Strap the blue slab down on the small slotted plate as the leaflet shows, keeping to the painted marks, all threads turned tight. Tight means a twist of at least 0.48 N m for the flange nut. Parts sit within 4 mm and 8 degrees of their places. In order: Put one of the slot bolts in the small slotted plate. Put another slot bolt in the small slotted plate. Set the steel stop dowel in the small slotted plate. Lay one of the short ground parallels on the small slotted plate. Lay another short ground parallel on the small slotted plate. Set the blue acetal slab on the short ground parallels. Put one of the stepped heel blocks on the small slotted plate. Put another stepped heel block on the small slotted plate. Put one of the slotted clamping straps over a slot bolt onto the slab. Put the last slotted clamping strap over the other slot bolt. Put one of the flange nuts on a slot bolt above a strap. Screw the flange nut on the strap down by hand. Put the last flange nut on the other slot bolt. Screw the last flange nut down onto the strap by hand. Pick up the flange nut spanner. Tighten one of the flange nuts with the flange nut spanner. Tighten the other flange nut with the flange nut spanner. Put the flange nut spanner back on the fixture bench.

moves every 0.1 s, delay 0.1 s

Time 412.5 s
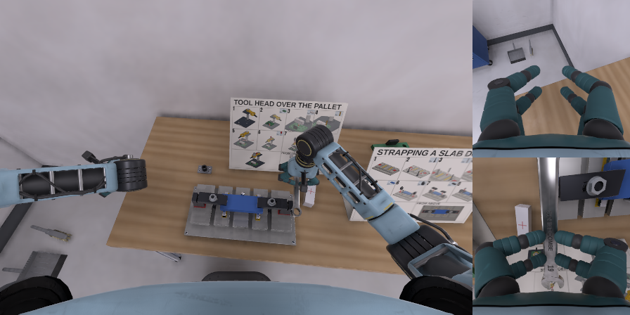C557 R546659330503600500402503518009t519486608i519512607m481512607r481486608e584606262 L399639327431564533543500590030t518523631i519477631m481477631r481523631e380565277 E500557

B504495484
hold
hold
hold
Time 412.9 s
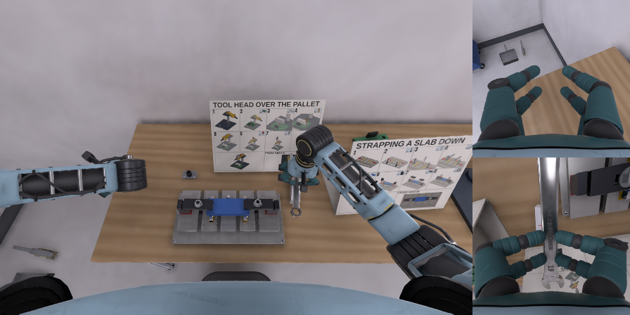C557 R546658331503600500402503518009t519486608i519512607m481513607r481486608e583606264 L399639327431564533543500590030t518523631i519477631m481477631r481523631e379565276 E500557

hold
hold
hold
hold
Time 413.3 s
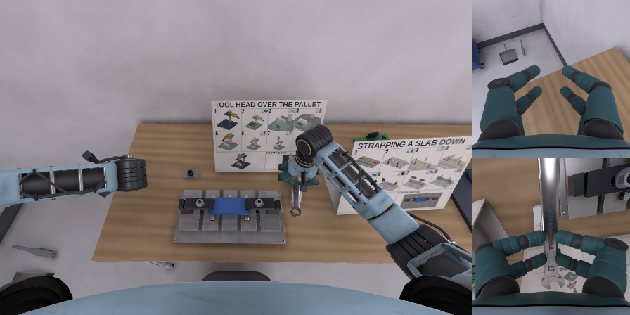C557 R547658331503600500402503518009t519486608i519512608m481513608r481486607e583606264 L399639327431564533543500590030t518523631i519477631m481477631r481523631e380565276 E500557

hold
hold
R499499494500496500500
R499500489500491500500
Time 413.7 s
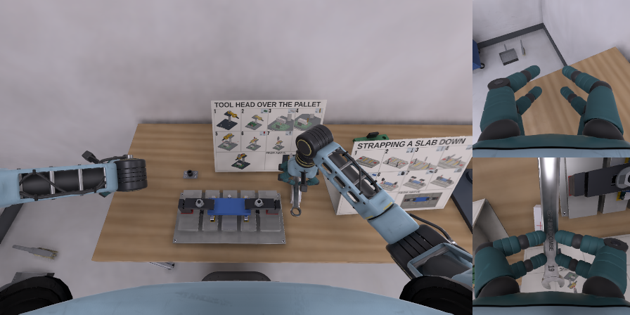C557 R547658331503600501402503518009t519487607i519512608m481513608r481486607e584606264 L399639327431564533544500590030t518523631i519477631m481477631r481523631e380565276 E500557

R497500479500484500500
R495500471500478500500
R494501463500471500500
R493502457500466500500
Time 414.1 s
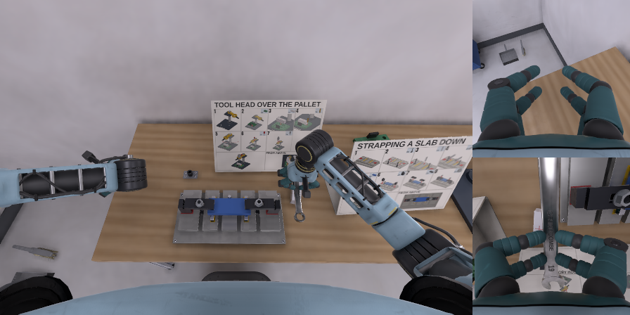C557 R545659324503600501400503500009t519487607i519512608m481513608r481486607e588605259 L399639327431564533544500590030t518523631i519477631m481477631r481523631e380565276 E500557

R493501454499463500500
R493501453499462500500
R492502453499462501500
R493505455499463501500i499486487m499486488r499515486
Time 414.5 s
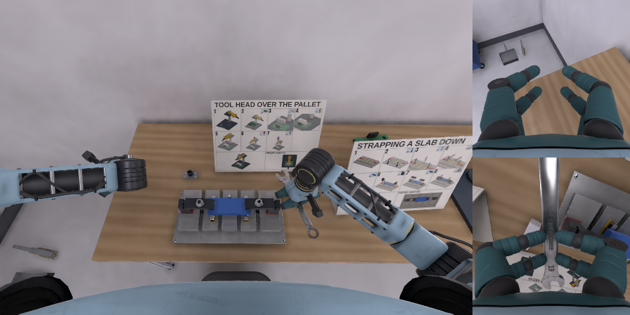C557 R543659310503600503408504460009t519487607i519512608m481513608r481486607e595602253 L399639328431564533543500590030t518523631i519477631m481477631r481523631e380565276 E500557

R494514461499469500500
R496525470499476500500
R497530481499486500500
R498528490
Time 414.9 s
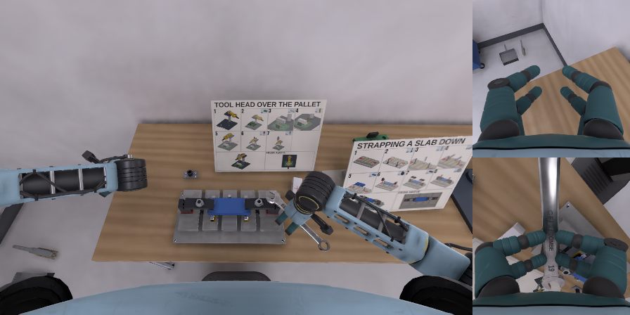C557 R541665299502600503427503432009t519487607i519512608m481513608r481486607e599600250 L399639328431564533543500590030t518523631i519477631m481477631r481523631e380565276 E500557

R499518496
hold
hold
hold
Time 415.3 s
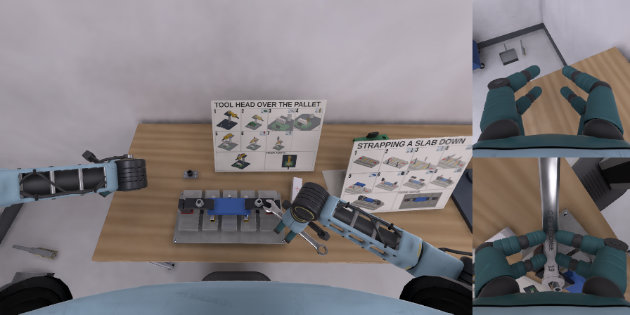C557 R540671297501600502429502429009t519487607i519512608m481513608r481486607e598601249 L399639328431564533544500590030t518523631i519477631m481477631r481523631e380565276 E500557

hold
R498500500498500502500
R496500502496499503500
R494500504496499503500
R493499504
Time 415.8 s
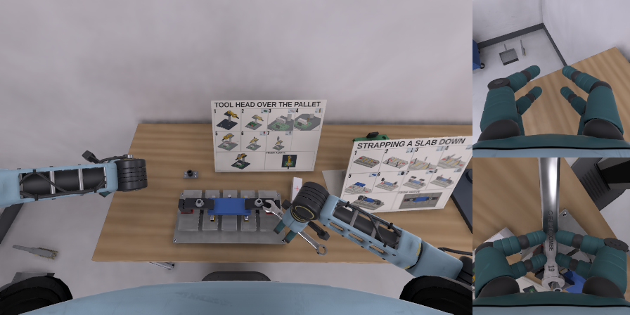C557 R539671298499600500430499429009t519487607i519512608m481513608r481486607e597601250 L399639328431564533544500590030t518523631i519477631m481477631r481523631e380565276 E500557

R492499504
R492499503
R494499502
hold
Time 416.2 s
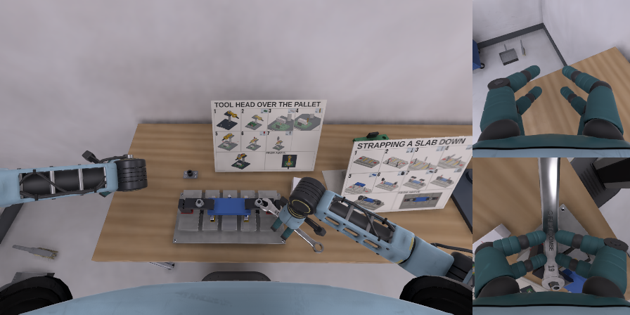C557 R537671299498600498430497429009t519487607i519512608m481513608r481486607e595603251 L399639328431564533544500590030t518523631i519477631m481477631r481523631e380565276 E500557

hold
hold
hold
R498500500i499486487m499485488r499515487
R495501502
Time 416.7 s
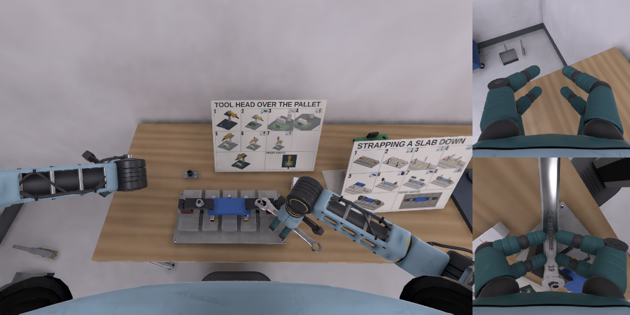C557 R536671300498600498430497429009t519487607i519512608m481513608r481486607e595603252 L399639328431564533544500590030t518523631i519477631m481477631r481523631e380565276 E500557

R493502503
R491502503500501500500
R491501498500506500500
R490500493500513500500
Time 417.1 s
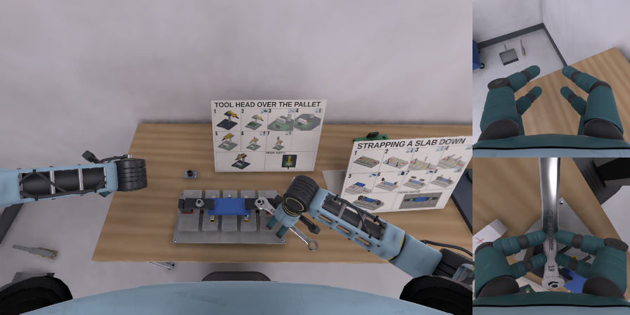C557 R534672301498600498429497430009t519487607i519512608m481513608r481486607e592604253 L399639328431564533544500590030t518523631i519477631m481477631r481523631e380565276 E500557

R488499489500519500500
R487499488500521500500
R485499488500522500500e486511488
R485499489500522500500
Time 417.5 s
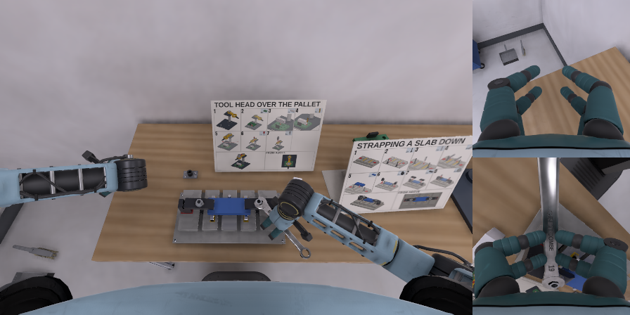C557 R530672297498600498416498446009t519486607i519512608m481513608r481486607e589607250 L399639328431564533543500590030t518523631i519477631m481477631r481523631e380565276 E500557

R484500490500522501500
R484500491500522501500
R483499492500522500500t500509494i499486487m499485487r499515487
R482499493500523500500
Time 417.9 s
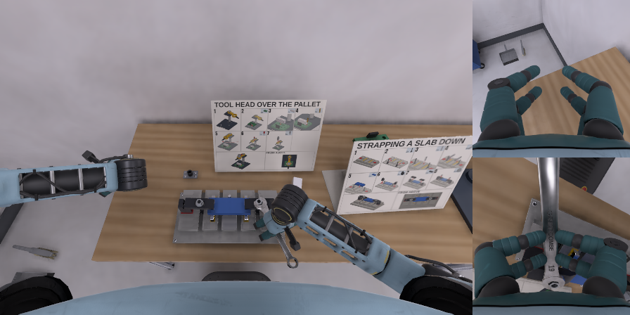C557 R525672295497600499405497468009t519486607i519512608m481513608r481486607e585610246 L399639328431564533543500590030t518523631i519477631m481477631r481523631e380565276 E500557

R482499494500523500500
R482499496500523500500
R482499497500522500500
R482499498500522501500
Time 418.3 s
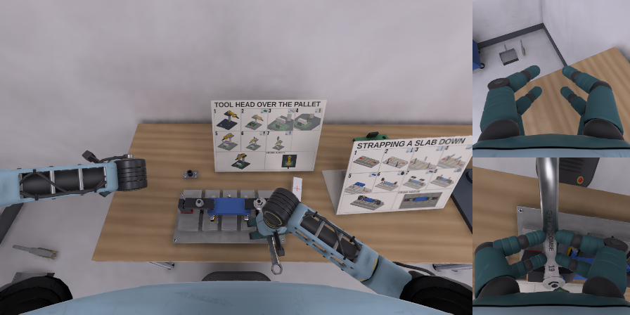C557 R519672293497600500400497492009t519486607i519512608m481513608r481486607e579613244 L399639328431564533543500590030t518523631i519477631m481477631r481523631e380565277 E500557

R482499499500522501500
R481499500500523501500
R481499501500523500500
R481499503500523500500
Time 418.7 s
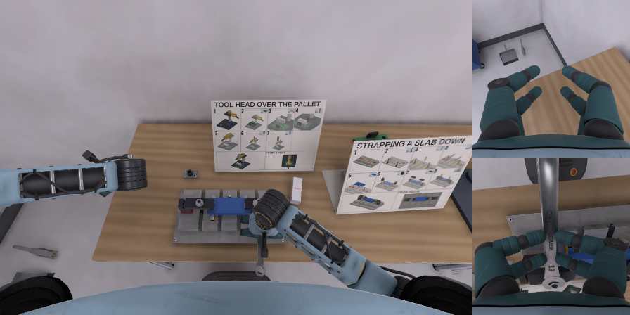C557 R513672293497600500401497516009t519486607i519512608m481513608r481486607e572615243 L399639328431564533543500590030t518523631i519477631m481477631r481523631e380565277 E500557

R482499504500523500500
R483498505500522501500
R488498504500516501500
hold
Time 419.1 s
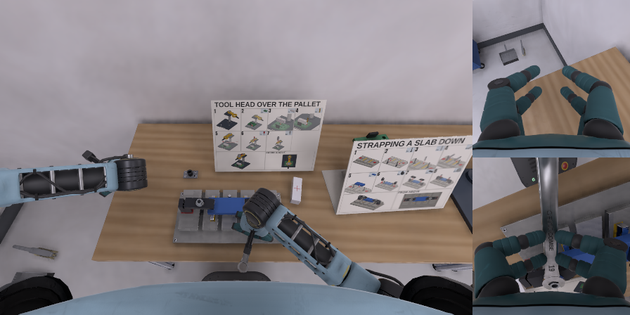C557 R508672295497600501407497538009t519486608i519512608m481513608r481486607e566617242 L399639328431564533543500590030t518523631i519477631m481477631r481523631e380565277 E500557

Ri499486487m499485486r499515488
R499499501
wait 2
R502499500500498500500
R504499499500496500500
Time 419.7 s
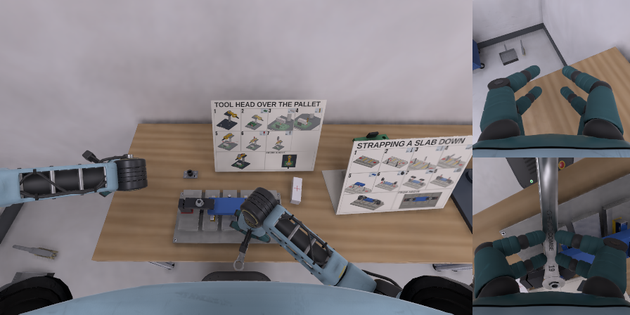C557 R508672295497600501408497540009t519486608i519512608m481513608r481486607e565617242 L399639328431564533544500590030t518523631i519477631m481477631r481523631e380565277 E500557

R505499495500495500500
R504499491501496501500
R503500486
R502500482
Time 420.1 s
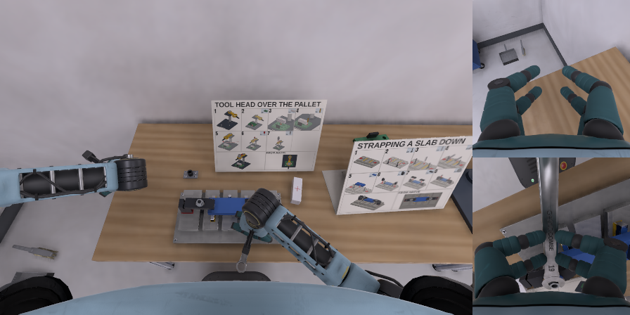C557 R509672293497600501406497535009t519486608i519512608m481513608r481486607e568616240 L399639328431565533544500590030t518523631i519477631m481477631r481523631e380565276 E500557

R501499480
R500499480
R500499486
R501499492499500500500
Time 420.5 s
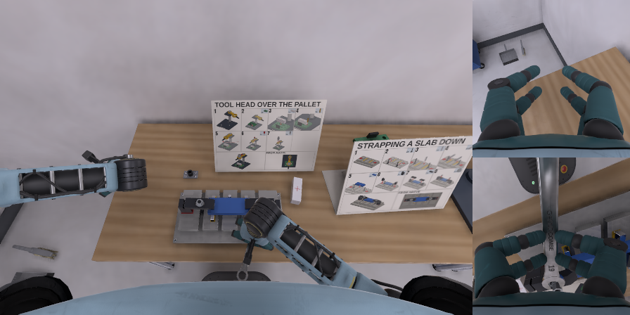C557 R509672287496600502406496535009t519486608i519512608m481513608r481486607e569616236 L399639328431564533543500590030t518523631i519477631m481477631r481523631e380565276 E500557

R501499497
hold
hold
R501492499
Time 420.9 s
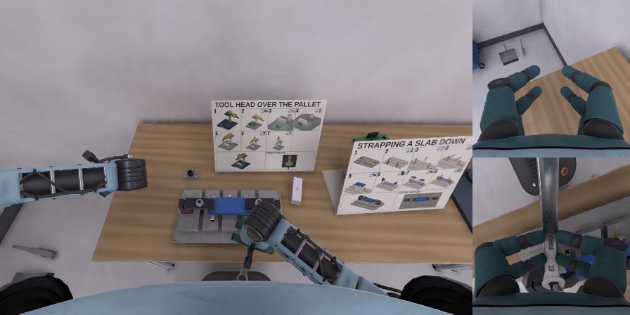C557 R509672286496600501406496535009t519486608i519512608m481513608r481486607e569616236 L399639328431565533543500590030t518523631i519477631m481477631r481523631e380565276 E500557

R502483499
R505471499500501500500
R512465499500503500500
R530474500500508499500e515495490
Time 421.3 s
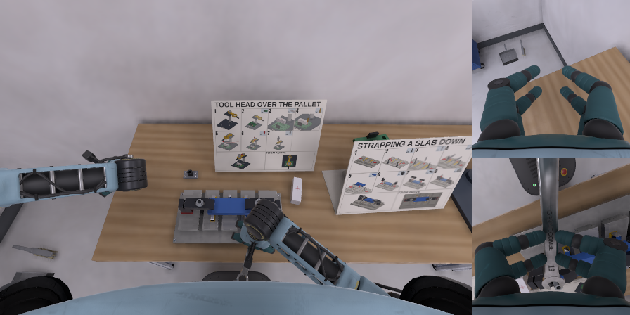C557 R510666286496600501406496535009t519486608i519512608m481513608r481486607e570616236 L399639328431565533544500590030t518523631i519477631m481477631r481523631e380565276 E500557

R548488501500513499500e526491481
R564503500499517499500
R573511501500520499500
R577515501500521499500
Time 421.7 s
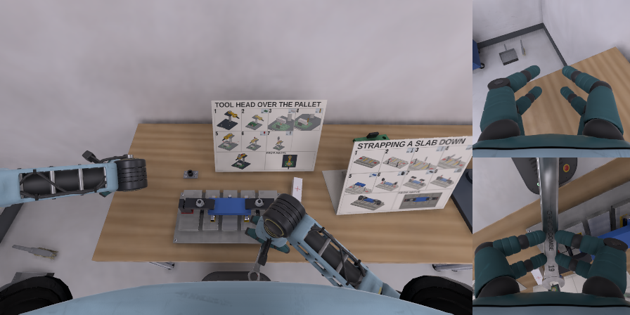C557 R524662286496600501412497548009t519486608i519512608m481513608r481486607e580612229 L399639328431565533544500590030t518523631i519477631m481477631r481523631e380565276 E500557

R578516501500521499500
R577517501500521499500
R577517502500521498500
R577517502500521498500e521479481
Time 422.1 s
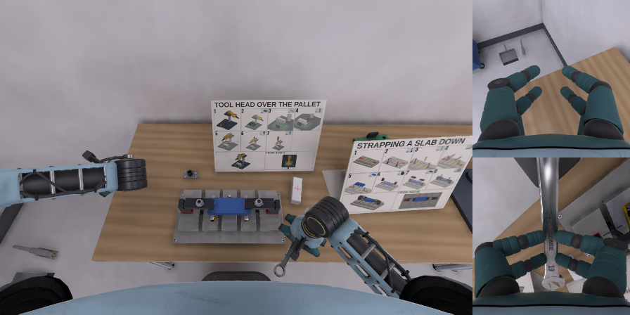C557 R549668287497600501426497567009t519486608i519512608m481513608r481486607e592603220 L399639328431564533544500590030t518523631i519477631m481477631r481523631e380565276 E500557

R577517502500521498500e516481483
R578516501499521499500e513484486
R577516500499521499500
R577516501500521499500
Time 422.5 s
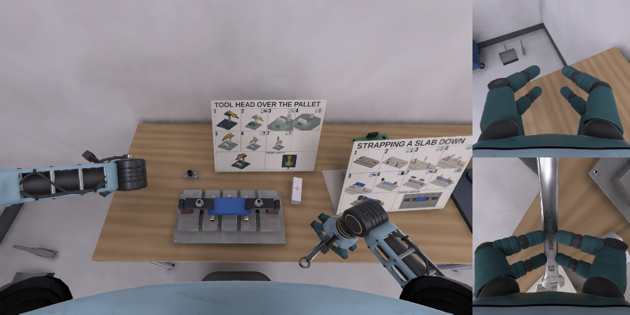C557 R574674287498600501444498583009t519486608i519512608m481513608r481486607e596598216 L399639328431564533544500590030t518523631i519477631m481477631r481523631e380565276 E500557

R577517501500521498500i499486488m499485486r499515489
R577516501500521498500
R577517501500521498500
R576516501500521498500
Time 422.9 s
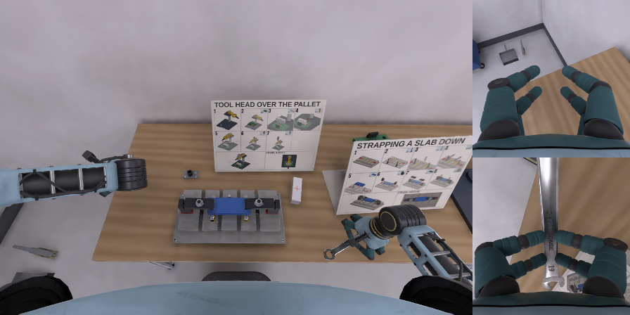C557 R599680287499600500465499594009t519486608i519512608m481513608r481486607e599596217 L399639328431564533544500590030t518523631i519477631m481477631r481523631e380565276 E500557

R574516501500520499500
R564519501500518499500
R551523500500514499500
R532525500500509498500
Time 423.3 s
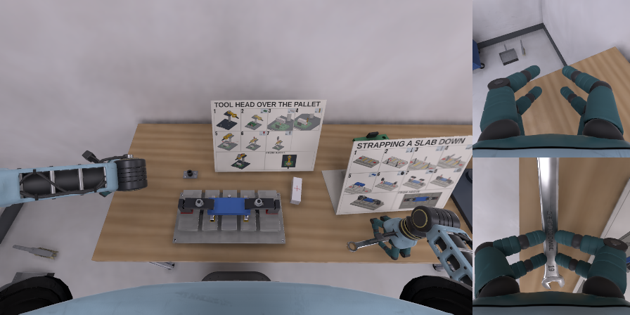C557 R622686288499600500487500599009t519486608i519512608m481513608r481486608e600598224 L399639328431564533544500590030t518523631i519477631m481477631r481523631e379565276 E500557

R516523500500505498500
R505516500
hold
hold
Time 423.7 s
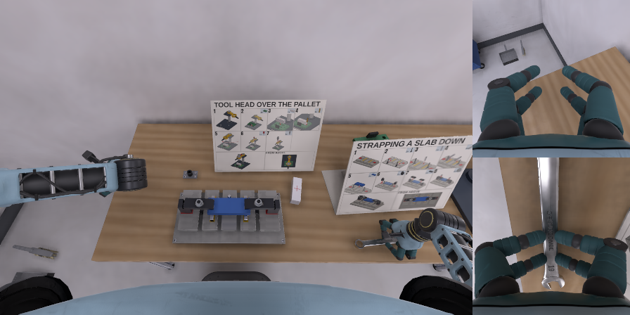C557 R629693288500600500493500600009t519486608i519512608m481513608r481486608e599600228 L399639328431564533544500590030t518523631i519477631m481477631r481523631e379565276 E500557

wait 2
R499499499
hold
R498499499
hold
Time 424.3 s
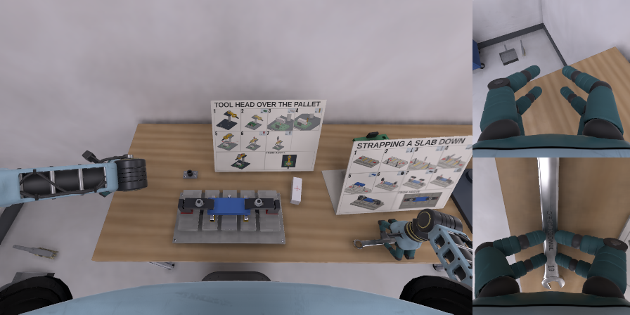C557 R628693288500600500493500600009t519486608i519512608m481513608r481486608e599600228 L399639328431564533543500590030t518523631i519477631m481477631r481523631e379565276 E500557

hold
hold
R499503498
R499506498500500501500
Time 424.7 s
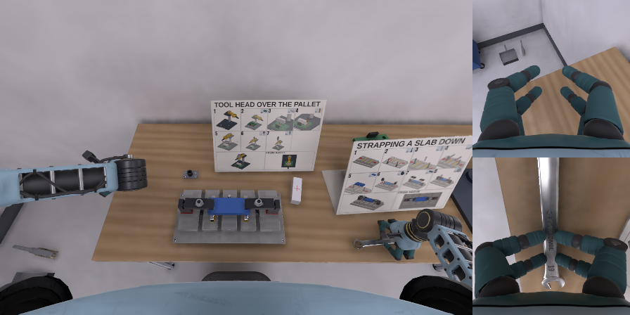C557 R628694288500600500493500600009t519486608i519512608m481513608r481486608e599600228 L399639328431564533544500590030t518523631i519477631m481477631r481523631e379565276 E500557

R499509499
R499510499
R499509499
R499507499
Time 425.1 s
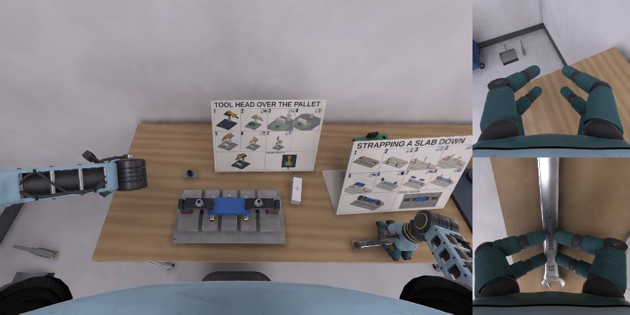C557 R628697287499600500493500600009t519486608i519512608m481513608r481486608e597601230 L399639328431564533544500590030t518523631i519477631m481477631r481523631e379565276 E500557

Rt500509493i499486488m499485486r499515488
hold
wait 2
R500503499t500505497i499493495m499492494r499508495
Rt500500501i500500501m500500501r500500501
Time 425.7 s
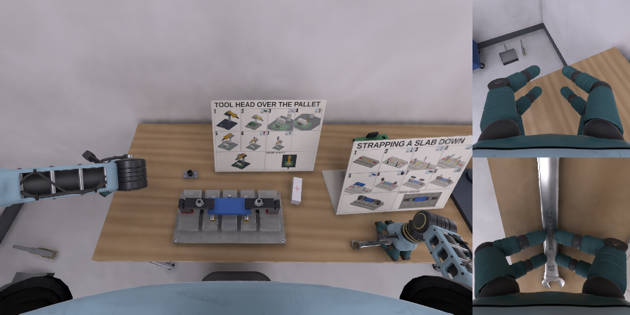C557 R628697288499600500493500600009t519486608i519512607m481513608r481486608e598602231 L399639328431564533543500590030t518523631i519477631m481477631r481523631e380565277 E500557

Rt500498500i500502500m500502500r500498500
Rt500495500i500505500m500505500r500495500
Rt500490501i500512501m500511501r500490501
Rt500489501i500512501m500512501r500488502
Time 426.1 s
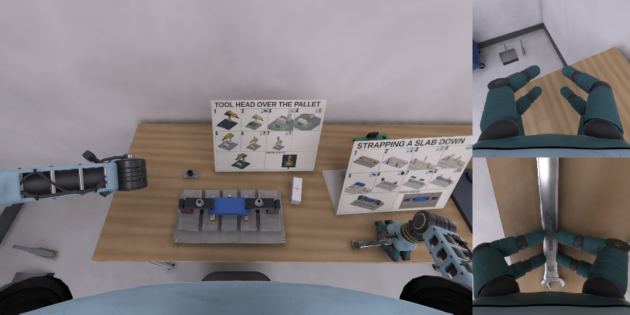C557 R628698288500600500493500600020t519481608i519517608m481517608r481482607e597602231 L399639328431564533544500590030t518523631i519477631m481477631r481523631e380565277 E500557

Rt500493501i500508501m500508501
Rt500498501i500503501r500496501
Rm500503501r500498501
Rm500502501r500498501
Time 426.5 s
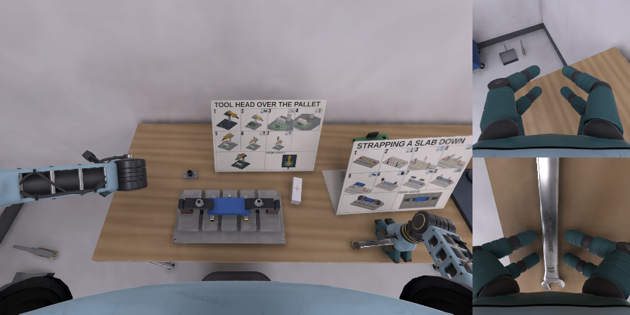C557 R628698288500600500493500600033t519475609i519524609m481525609r481475609e597602231 L399639328431564533543500590030t518523631i519477631m481477631r481523631e380565276 E500557

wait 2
R500492499r500499501
R500483498
R500469497m500500501
R500458494m500499500r500501500
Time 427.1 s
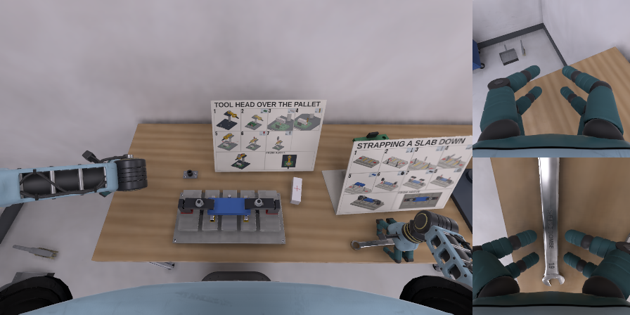C557 R628694287500600500493500600033t519475609i519524609m481525609r481475610e599600228 L399639328431564533543500590030t518523631i519477631m481477631r481523631e379565276 E500557

R499447486m500499500
R500441478e511474460
R499441473e507473459
R500445472e503476462
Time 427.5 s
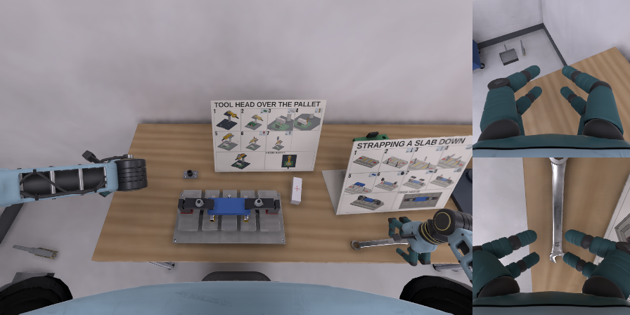C557 R628676282500600501493499600033t519475609i519524609m481524610r481475610e602592216 L399639328431564533543500590030t518523631i519477631m481477631r481523631e379565276 E500557

R500456476
R500467481
R500480489
hold
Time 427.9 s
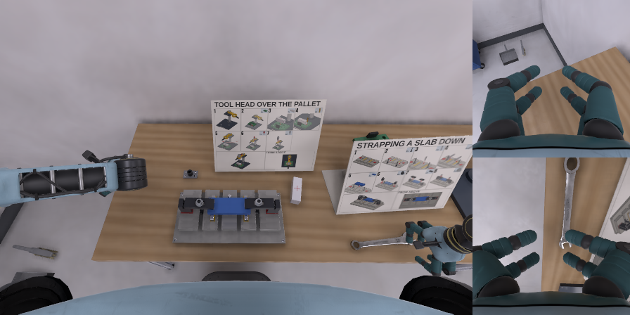C557 R628664276500600501493499600033t519475609i519524609m481524610r481476610e602587207 L399639328431564533543500590030t518523631i519477631m481477631r481523631e380565277 E500557

hold
hold
hold
hold
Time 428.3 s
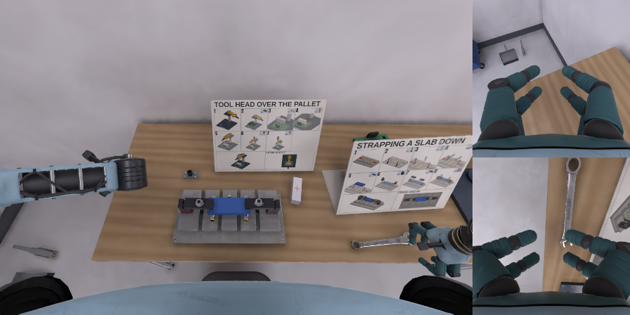C557 R628663275500600500493500600033t519475609i519524609m481524610r481476610e602586207 L399639328431564533544500590030t518523631i519477631m481477631r481523631e379565277 E500557

hold
hold
hold
hold
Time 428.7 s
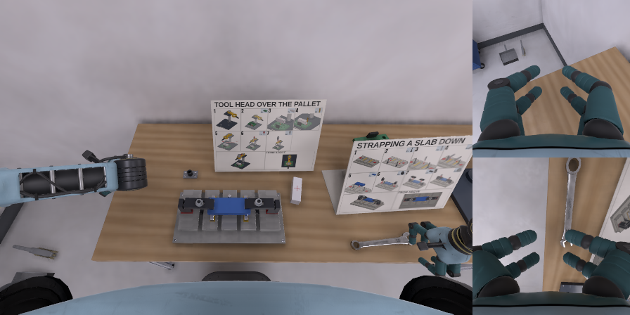C557 R628663275500600500493500600033t519475609i519524609m481524610r481476610e602586207 L399639328431564533544500590030t518523631i519477631m481477631r481523631e379565277 E500557

hold
hold
hold
hold
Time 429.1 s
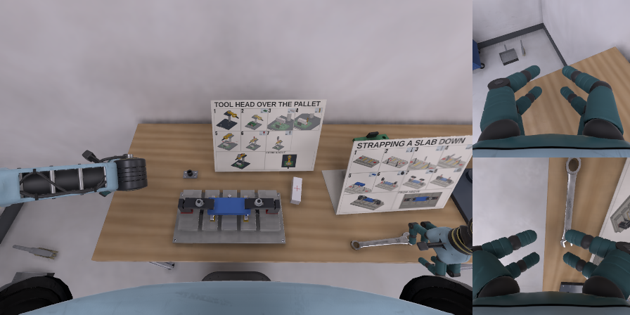C557 R628663275500600500493500600033t519475609i519524609m481524610r481476610e602586207 L399639328431564533544500590030t518523631i519477631m481477631r481523631e379565277 E500557

done
